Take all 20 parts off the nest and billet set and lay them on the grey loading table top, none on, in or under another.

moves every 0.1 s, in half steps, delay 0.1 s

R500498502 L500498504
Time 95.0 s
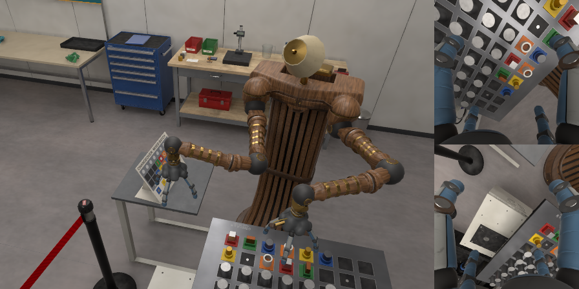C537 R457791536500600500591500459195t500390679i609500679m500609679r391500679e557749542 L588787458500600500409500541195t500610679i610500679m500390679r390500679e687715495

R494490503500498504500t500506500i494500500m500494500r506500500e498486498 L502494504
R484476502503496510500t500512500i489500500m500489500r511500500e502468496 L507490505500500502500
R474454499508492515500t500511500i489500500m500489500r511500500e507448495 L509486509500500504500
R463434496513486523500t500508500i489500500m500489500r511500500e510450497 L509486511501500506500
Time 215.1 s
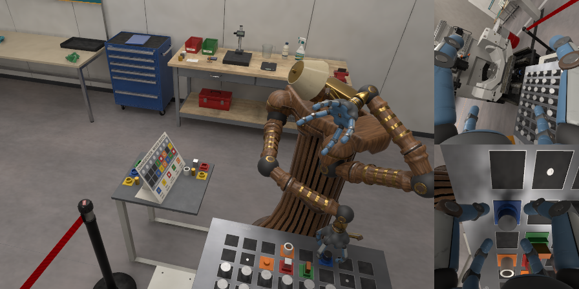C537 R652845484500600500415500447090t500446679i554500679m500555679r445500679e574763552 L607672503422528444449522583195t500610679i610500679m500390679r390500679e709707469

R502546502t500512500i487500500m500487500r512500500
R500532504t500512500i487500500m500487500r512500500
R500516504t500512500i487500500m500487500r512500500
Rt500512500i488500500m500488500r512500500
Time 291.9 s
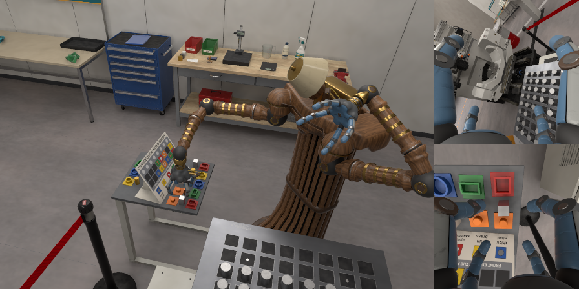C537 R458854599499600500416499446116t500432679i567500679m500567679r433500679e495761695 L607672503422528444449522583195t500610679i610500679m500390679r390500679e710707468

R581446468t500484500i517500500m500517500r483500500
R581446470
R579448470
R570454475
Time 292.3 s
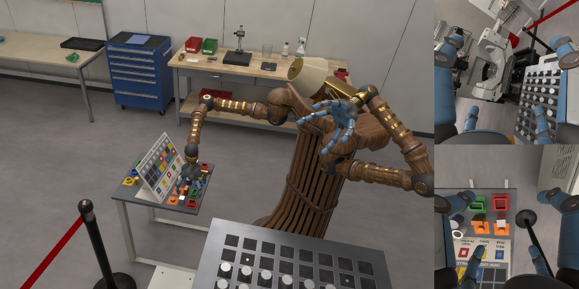C537 R476842592499600500416499446157t500412679i588500679m500588679r412500679e494754694 L607672503422528444449522583195t500610679i610500679m500390679r390500679e710707468

R560460479
R548468482
R535476488
R519486494
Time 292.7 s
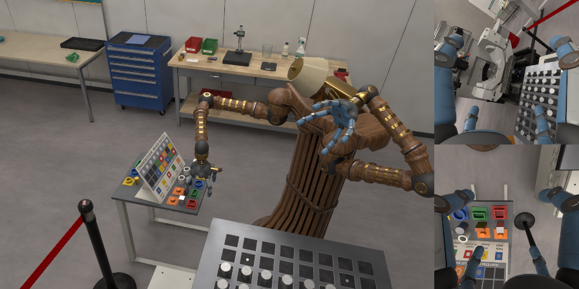C537 R489833587499600500416499446160t500410679i589500679m500590679r411500679e494749691 L607672503422528444449522583195t500610679i610500679m500390679r390500679e710707468

hold
hold
hold
hold
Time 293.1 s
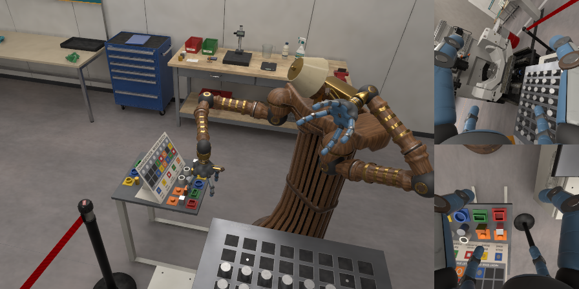C537 R491832586500600500416500446160t500410679i589500679m500590679r411500679e493748690 L607672503422528444449522583195t500610679i610500679m500390679r390500679e710707468

hold
hold
hold
hold
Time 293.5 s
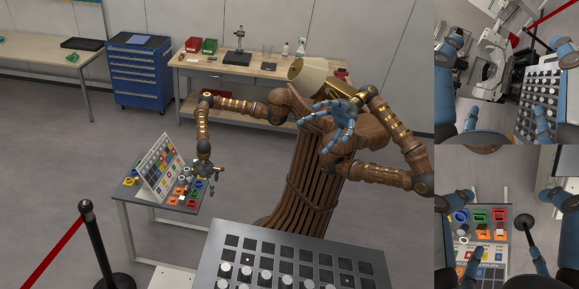C537 R491832586500600500416500446160t500410679i589500679m500590679r411500679e493748690 L607672503422528444449522583195t500610679i610500679m500390679r390500679e710707468

hold
hold
hold
hold
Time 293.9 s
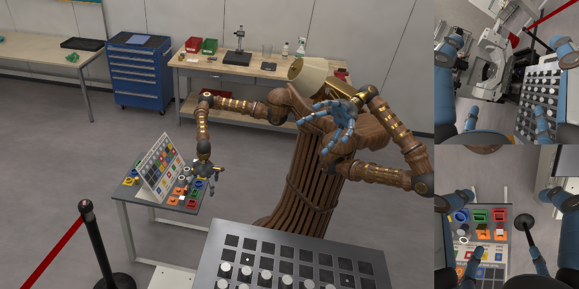C537 R491832586500600500416500446160t500410679i589500679m500590679r411500679e493748690 L607672503422528444449522583195t500610679i610500679m500390679r390500679e710707468

done
